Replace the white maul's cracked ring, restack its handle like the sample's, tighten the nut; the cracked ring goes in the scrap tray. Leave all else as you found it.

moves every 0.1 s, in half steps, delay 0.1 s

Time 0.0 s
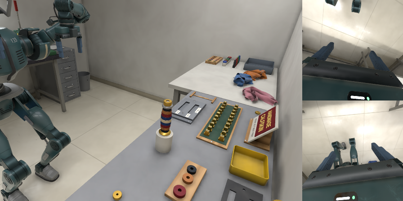C527 R363546397500600500460500409110e297504365 L405557476500600500540500592110e396514550

hold
B502500500
B507501502
B515503503
B524504505
B531505506
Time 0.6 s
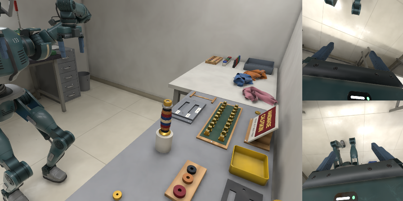C527 R367546396500600500460500408110e300504364 L409557476500600500539500592110e398514550

B538506507
B544507509
B550508510
B555509511
B559509512
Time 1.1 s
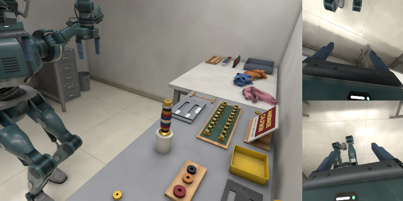C527 R393546393500600500463500407110e325504359 L432557473500600500536500593110e417514547

B563510513
B567511513
B570512514
B571512514
B571512514
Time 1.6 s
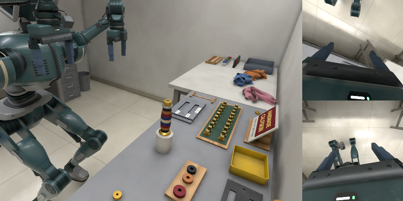C527 R437546388500600500468500405110e374504350 L471557471500600500531500595110e455514544

B570512514
B570511515
B568511514
B565511513
B562510512
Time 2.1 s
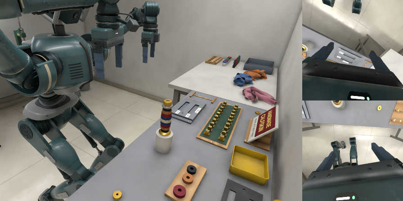C527 R474547387500600500473500404110e409504346 L504557471500600500527500596110e482514543

B558509512
B553509511
B547508510
B541507508
B535505507
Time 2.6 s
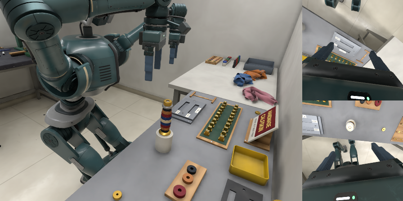C527 R506546387500600500477500403110e444504344 L533557473499600500523500597110e508514543

B528504505
B520503504
B512502503
hold
hold
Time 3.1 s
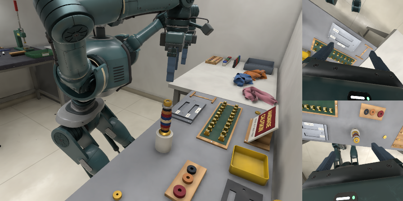C527 R519546387500600500478500402110e460504343 L544557473499600500521500598110e521514544

hold
R500500500500512500460 L496500494497502503474
R500500500500530500460 L492500486492502505500
R501500498500556500460e498498499 L487498473482504508500
R499502497500580500460 L479498460473506513500
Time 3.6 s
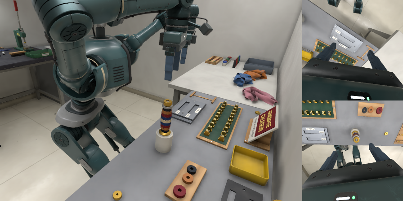C527 R518546387500600500464500407092e460504343 L543557471497600496522505597093e521514544

R499502497500596500460e499502497 L470498445463506522500
R499502497500606500468 L463498434457504528500
R499504497500610500500e499504497 L458498426450502534500
R499504497500610500500e501506496 L456500421448498540500
R501504498500610500500 L458502421447490544500
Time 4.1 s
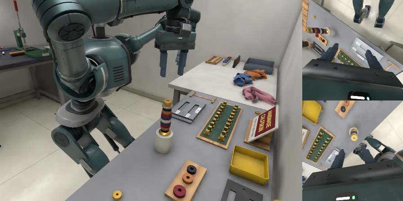C527 R518547387500600500404500473047e459504343 L534556454474588460519546587084e525522546

R501506498500612500500e500504496 L459502424448484546500e515560517
R499506497500612500500 L459504428451478549500e513564516
R500508496500612500500e500506494 L464508428456474552500e513566511
R499508497500610500500e506514490 L469512432460470553500e512568509
R499510497500610500500e503510493 L472516435464466553500
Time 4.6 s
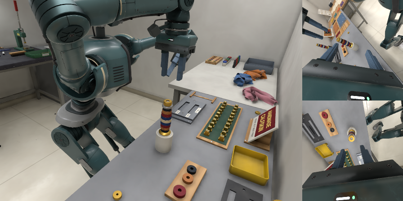C527 R518549386500600500427500569046e459504342 L523558434456544422477578558084e529538550

R499510497500612500500e500504496 L475520439468462554500
R499510497500612500500e500506496 L478524442474458554500
R499512497500612500500e498504495 L482530441481454555500
R500512496500612500500e500508494 L483536444485452554500
R499512497500610500500e500506496 L485542449492452555500
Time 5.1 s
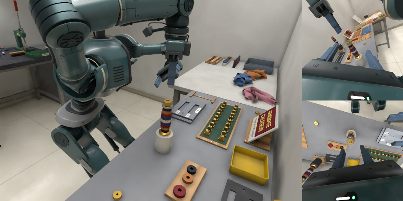C527 R518552385500600500521500598046e459506340 L518564418479505402425564520084e532557548

R499514497500610500500e500506496 L488550453498450555500
R499514497500610500500e502508494 L491554456505450553500
R499516497500612500500e500508494 L493562458510448551500
R501518496500612500500e503510493 L494570461517448550500
R501516496500612500500e499504497 L492572465520452547500
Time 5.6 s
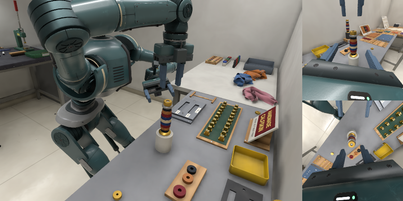C527 R518556384500600500595500533046e459508339 L514579405523508403404520479084e538574528

R499518497500610500500e492492503 L491572469521460538500
R498518499500606500500e496498499 L491566473521468530500
R499514497500588500500e500504496 L493548480512482518500
R499512497502568501500e496498500 L497532486
R500510500500558500500e480466524 L497524490
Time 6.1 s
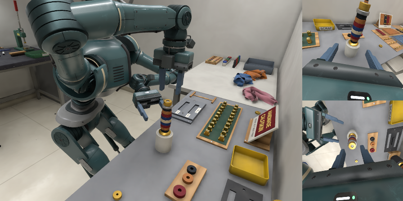C527 R518560383500600500584500445046e458509338 L511595398543531415411500455084e536586503

R499510502500548500500e469434552 L495520492
R500506500500536500500e465424568 L496516494
R501502498500522500500e476448551 L497508497
R501500498500510500500
L501502498
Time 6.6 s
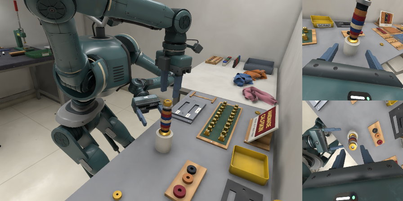C527 R517562384500600500561500420046e452495350 L510599396543531415411500455084e534589501

hold
R500500500
hold
hold
L502500501
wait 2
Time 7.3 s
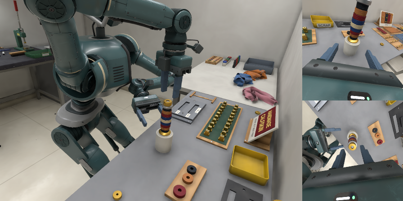C527 R517562383500600500560500420046e452495350 L511600396543531415411500455084e534589501

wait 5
R500504500500498500500 L501500498
R498518499498488499500e505512487 L507506488
R496532499498478499500e513528473 L514512475
R496540499500476500500e516536465 L521518463500498500500
R498536499500482500500e517534468 L524520454
